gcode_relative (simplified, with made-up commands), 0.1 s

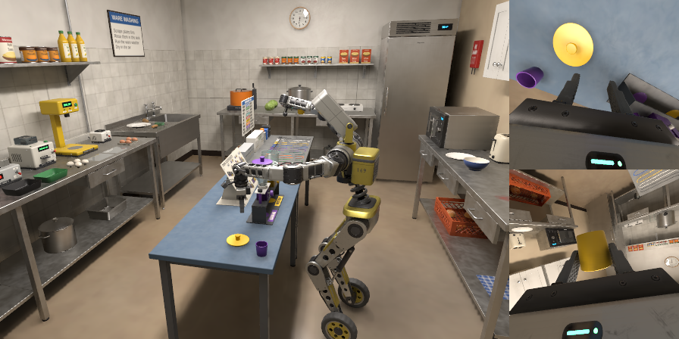R 504 -506 512, -24 -88 -41, 96 -27 0, 53. L 429 468 154, -1 -1 -100, 50 -87 0, 52. Base. Camera -380 1786 875, 46 -83 -32, -88 -48 -2

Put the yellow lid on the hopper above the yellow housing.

T1 G91 G1 X0.0 Y0.0 Z0.0 A0.0 B0.0 C0.0 S42.6
T2 G91 G1 X-2.3 Y17.0 Z-17.1
